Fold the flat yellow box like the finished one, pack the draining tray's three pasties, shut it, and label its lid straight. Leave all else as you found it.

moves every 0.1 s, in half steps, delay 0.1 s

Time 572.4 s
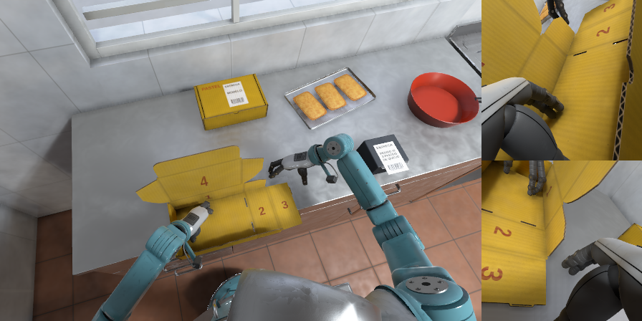C563 R544711340496598483403500526096t515488623i521606624m504606625e602672283 L472715299500600502455502411088t515505625i521402625m504402625e419678219

R442502463503500500500
R466502442506498500500 Lm500493501
R495502431508492500500 Lt502498500
R512502424511484497500
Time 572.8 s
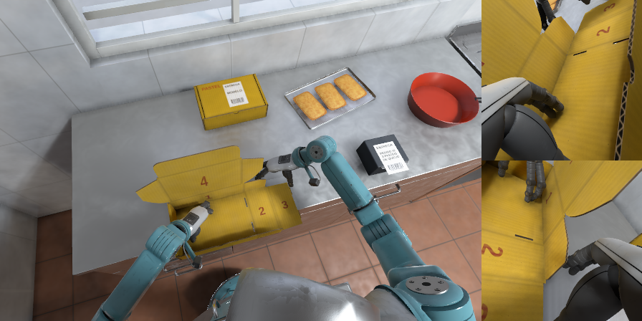C563 R532711335496599485403500525096t515488623i521606624m504606625e598675282 L472715299500600502455501411088t515505625i521402625m504402625e419678219

R504502428513474498500
R483502436513468498500i500499500e511510473
R461502451514466499500 Lt503498501
R446500464514464499500i501500500
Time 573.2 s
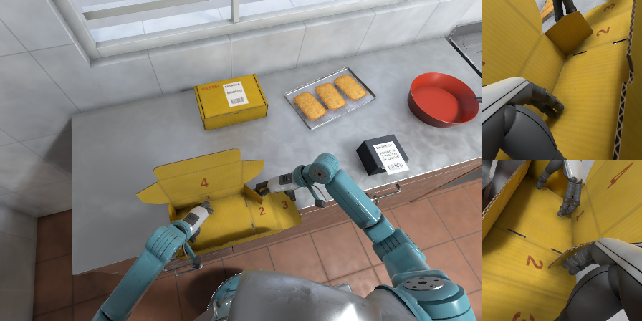C563 R533711320499600494400500509096t515488623i520605624m504606625e604677273 L472715299500600502455502411088t515505624i521402625m504402625e419678219

R435500482514466499500
R426502498514470502500
R420502517517482502500
R426502525517492502500
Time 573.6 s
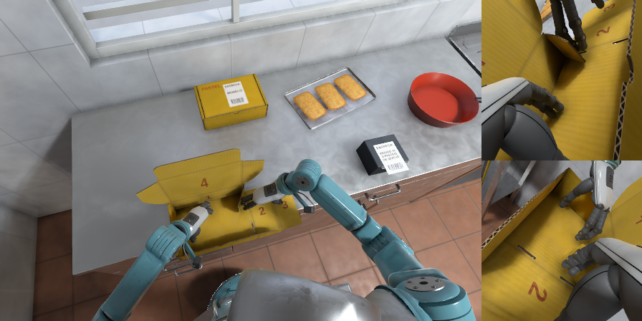C563 R520712316499600505401500485096t515488623i521606624m504605625e597678276 L472715299500600502455502411088t515504625i521402625m504402625e419678219

R476500503504500501500 Lt503499500
R535500473492502500500m499502500
R575498468487506499500
R588494477486508498500e568494467
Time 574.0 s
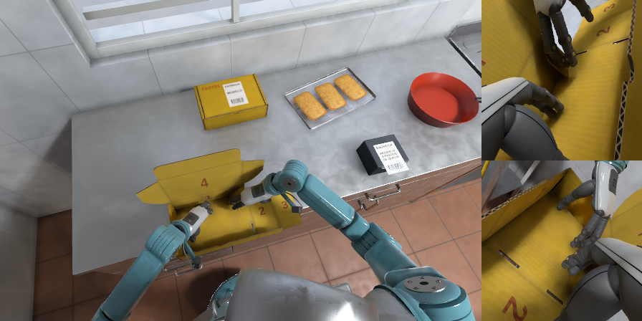C563 R515711316498600509402500483096t515488623i521606624m504606625e594679277 L472715299500600502455502411088t515504624i521402625m504402625e419678219

R591490483489506498500m500499500
R591488483
R586490486499490499500 Lt503499501m500493500
R575496492501478501500
